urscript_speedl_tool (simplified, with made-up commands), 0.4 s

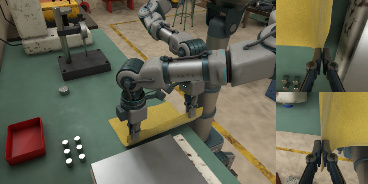R 179 477 520, 8 98 -19, -47 20 86, 2. L -17 479 424, -1 100 1, 48 1 -88, 3. Base. Camera 560, -1 60 80, 100 1 0

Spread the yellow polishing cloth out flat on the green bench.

right: speedl(in_tool([0.000, -0.006, 0.006, 0.01, 0.00, 0.00]), a=5)
right: rq_move(255)
left: speedl(in_tool([0.000, 0.005, 0.002, 0.00, 0.00, 0.00]), a=5)
left: rq_move(255)
set_base([0.000, 0.000, 0.000])
